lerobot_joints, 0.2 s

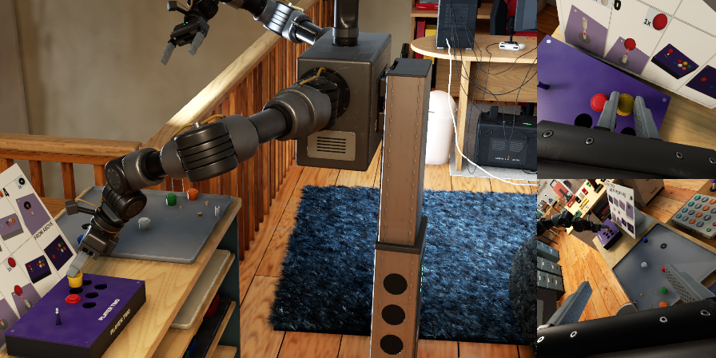R joints 98 47 -67 92 -67 36 -84, 569 -178 1299, 8 82 -57, 87 -33 -36, 110. L joints 94 75 -117 105 -40 -29 -53, 544 547 973, 56 16 -81, 28 -96 0, 23. Torso joints 820. Camera -295 1952 1784, 25 -90 -36, -96 -27 0
{"right_j1.pos": 97.5, "right_j2.pos": 47.0, "right_j3.pos": -67.4, "right_j4.pos": 91.7, "right_j5.pos": -66.8, "right_j6.pos": 35.8, "right_j7.pos": -84.3, "right_grip.pos": 100, "left_j1.pos": 94.1, "left_j2.pos": 74.5, "left_j3.pos": -116.6, "left_j4.pos": 104.7, "left_j5.pos": -39.6, "left_j6.pos": -28.7, "left_j7.pos": -53.4, "left_grip.pos": 21, "t1.pos": 820.1}

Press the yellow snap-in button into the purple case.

{"right_j1.pos": 97.5, "right_j2.pos": 47.0, "right_j3.pos": -67.4, "right_j4.pos": 91.8, "right_j5.pos": -66.8, "right_j6.pos": 35.8, "right_j7.pos": -84.3, "right_grip.pos": 100, "left_j1.pos": 93.7, "left_j2.pos": 74.4, "left_j3.pos": -116.7, "left_j4.pos": 104.6, "left_j5.pos": -39.1, "left_j6.pos": -28.8, "left_j7.pos": -53.6, "left_grip.pos": 0, "t1.pos": 820.2}
